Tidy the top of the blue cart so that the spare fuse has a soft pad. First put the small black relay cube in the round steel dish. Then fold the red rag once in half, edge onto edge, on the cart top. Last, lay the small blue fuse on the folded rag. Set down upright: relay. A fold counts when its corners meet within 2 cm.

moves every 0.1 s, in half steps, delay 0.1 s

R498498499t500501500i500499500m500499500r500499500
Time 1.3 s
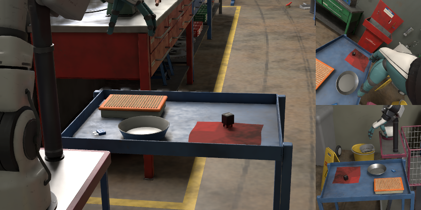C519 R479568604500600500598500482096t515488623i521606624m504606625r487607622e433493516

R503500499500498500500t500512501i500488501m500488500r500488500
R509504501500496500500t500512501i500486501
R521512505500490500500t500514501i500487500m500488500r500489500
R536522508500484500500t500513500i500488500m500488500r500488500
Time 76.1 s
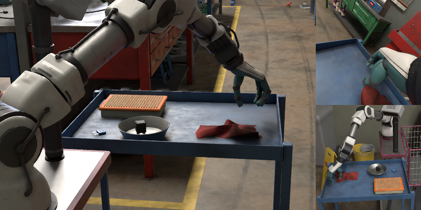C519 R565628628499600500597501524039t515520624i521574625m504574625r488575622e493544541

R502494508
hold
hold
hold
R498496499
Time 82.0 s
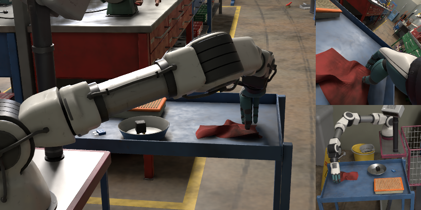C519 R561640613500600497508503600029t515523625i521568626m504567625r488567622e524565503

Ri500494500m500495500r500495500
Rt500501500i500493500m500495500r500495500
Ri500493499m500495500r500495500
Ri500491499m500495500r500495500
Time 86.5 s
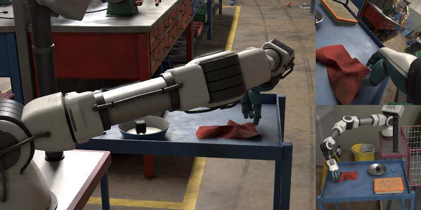C519 R564635609500600500476500597040t515519624i521574625m504575626r487574621e526574502

R492514497503490499500
R492518497503490499500
R494516498502494501500
R496510499
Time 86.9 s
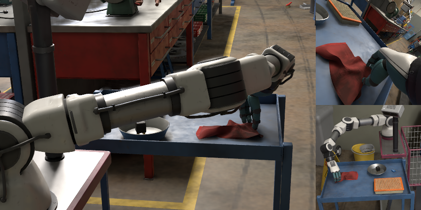C519 R563639609500600502470498595040t515519624i521574625m504575626r487574621e527577502

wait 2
R498498499t500500501
hold
Rt501500501
hold
R498502499
R498504499
R498506499t501499500
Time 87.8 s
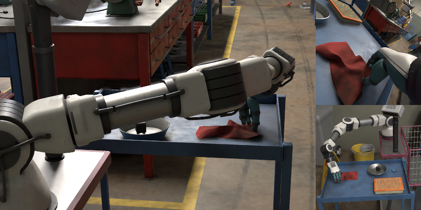C519 R563640609500600501470499595039t515520625i521574625m504575626r487574621e527577502

hold
hold
R498506499t501499500
R498508499
hold
hold
Rt501498500
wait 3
R497508501500500500500
hold
hold
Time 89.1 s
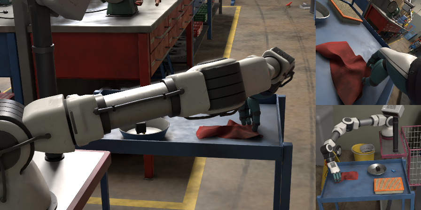C519 R563640609500600500470500595040t515519624i521574625m504574626r487574621e526577502

R498508499t501498501
hold
Rm500500499
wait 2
Rt500498501r500499500
Rt500503501i500496501m500496501r500495500
R498510499t500504500i500496500
Rt500505500i500495500m500496500r500496500
Rt500505500i500494500m500494500r500496500
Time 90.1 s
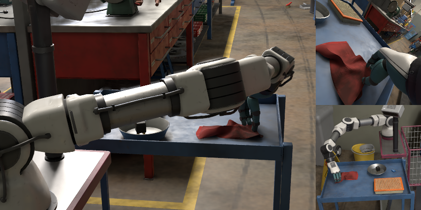C519 R563640609500600500470500595035t515521624i521570625m504571626r487570621e526577502

Rr500496500
Rt500500499i500494500m500495500r500496500
Ri500494500m500494500r500496500
Ri500494500m500495500r500496500
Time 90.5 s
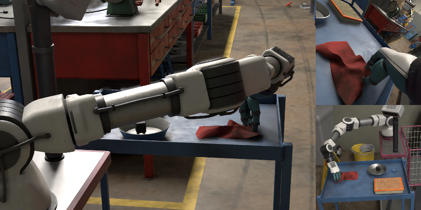C519 R563640609500600500470500595028t515521624i521564626m504564625r487565621e526577502

Rt500500501i500494500m500495500r500496500
Rt500500501i500494500m500494500r500496500
R498510499500498500500i500493500m500494500r500496500
Ri500493499m500494499r500496500
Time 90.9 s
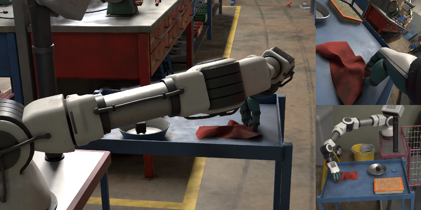C519 R563640609500600500470500595022t515520624i521557626m504557626r487560621e526577503

Ri500492499m500494500r500495500
Ri500493498m500495500r500495500
Rm500495500r501495500
Rt500509499m500498499r501492500
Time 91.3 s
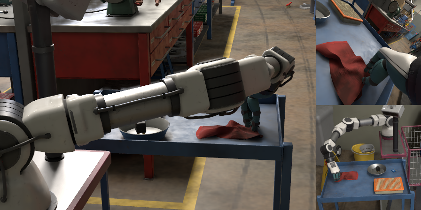C519 R563640609500600500469500595014t515520624i521548625m504551626r487554621e526577503

Rt501522496i499492497m501495497r500494500
Rt502533490i498486493m501492495
Rt503531489i498485493m501491496
R496508502m501492497
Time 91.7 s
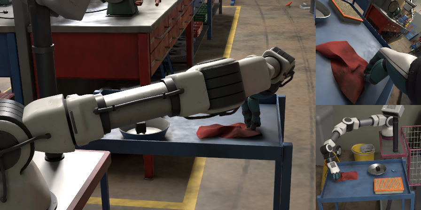C519 R563641609500600500469500595000t516531623i521544623m504547624r487547622e526577503

Rt503528489i498485492
Rt503529488m500492496
hold
hold
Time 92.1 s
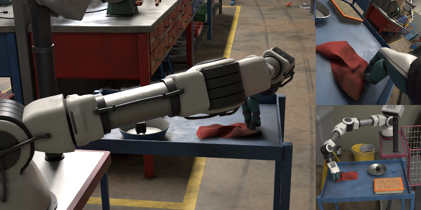C519 R563641609500600500469500595000t516531623i521544624m507545624r487547621e526577503

R497496501500500500500t503529489
R497494501
R501490503502502501500
R505476511502506501500
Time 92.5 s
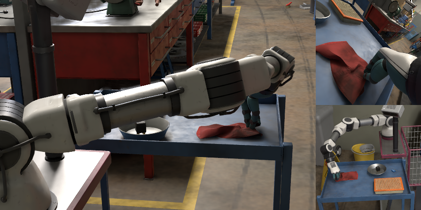C519 R563640609500600500469500595000t516533623i521545624m507545624r487547621e526577503

R512462521502508501500
R518462530500510500500t502528488
R523470533500512500500
R517478529500512500500
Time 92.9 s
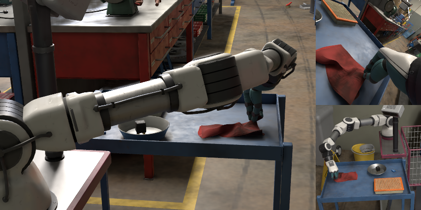C519 R566634614499600500475500597000t516533623i521545624m507545624r487547621e524575510

R512484518
R504490508501504498500
R499496502
hold
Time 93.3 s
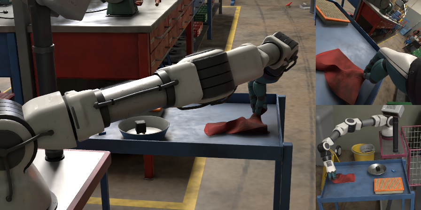C519 R569632618499600501480499598000t516533623i521545624m507545624r487547621e522575513

hold
hold
R495492497
R491486492498500499500
R487478484
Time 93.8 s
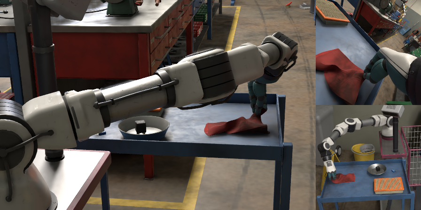C519 R568631617500600501480499598000t516533623i521545624m507545624r487547621e523574512

R482474477498498499500
R481474472
R479480474
R484484477
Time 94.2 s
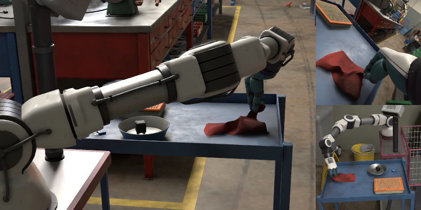C519 R565627612501600499479501598000t516533623i521545624m507545624r487547621e524568504

R487488484
R494492491
hold
R498498499
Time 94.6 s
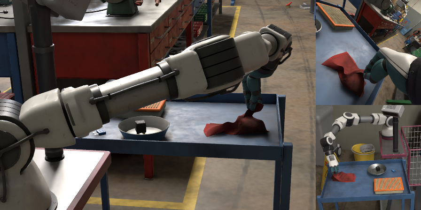C519 R563625609500600500479501598000t516533623i521545624m507545624r487547621e525566501

hold
hold
hold
R496496492
R494496484e505502479
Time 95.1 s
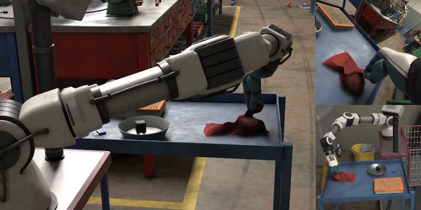C519 R563626609500600499479501598000t516533623i521545624m507545624r487547621e525566501

R492496473
R490498466502500501500
R490500462
R492504463
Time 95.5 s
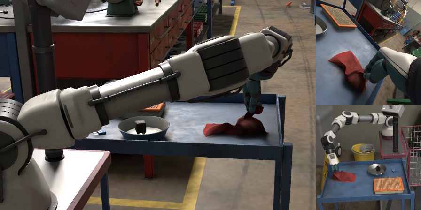C519 R561626602500600500479500598000t516533623i521545624m507545624r487547621e526564492

R493504471
R496502478
R497500491
hold
